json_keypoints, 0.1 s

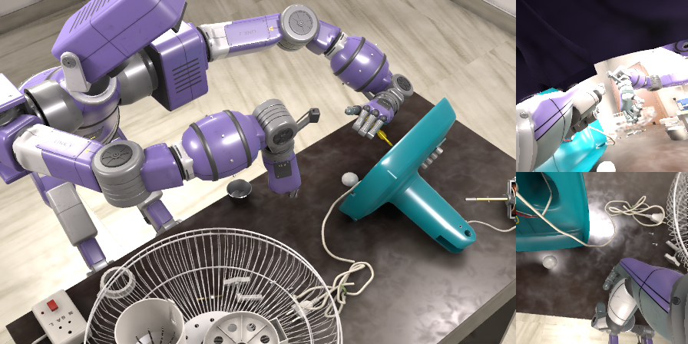R 441 257 89, -62 37 -69, 65 -25 -71, 16, tips 17 25 106, 17 68 107, 6 44 74, -10 40 66. L 462 431 82, 19 -89 -42, -42 31 -85, 0, tips 54 -100 78, 23 -46 56, 5 -44 52, -12 -42 47. Camera 1203 -369 1143, -55 40 -73, 61 79 -3
{"right": {"points": [514.8, 212.0, 171.8, 429.2, 261.0, 101.2, 452.4, 252.2, 75.8], "thumb": [16.8, 25.4, 106.3], "index": [17.4, 68.4, 107.4], "middle": [6.3, 43.5, 73.9], "ring": [-9.9, 40.0, 66.1]}, "left": {"points": [439.5, 537.7, 132.7, 457.6, 434.2, 73.9, 466.0, 427.9, 90.9], "thumb": [54.3, -99.6, 77.9], "index": [23.0, -45.9, 56.0], "middle": [4.9, -43.7, 51.7], "ring": [-12.5, -42.2, 47.4]}}

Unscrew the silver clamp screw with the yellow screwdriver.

{"right": {"points": [514.4, 212.9, 171.8, 428.8, 261.9, 101.2, 451.9, 253.1, 75.9], "thumb": [16.9, 25.6, 105.7], "index": [17.6, 68.6, 107.9], "middle": [6.3, 43.5, 74.0], "ring": [-9.9, 40.0, 66.2]}, "left": {"points": [440.5, 535.9, 138.0, 454.6, 435.4, 73.2, 463.2, 427.9, 89.7], "thumb": [54.9, -99.5, 78.0], "index": [23.1, -48.1, 55.1], "middle": [4.9, -47.6, 52.5], "ring": [-13.1, -43.9, 45.8]}}
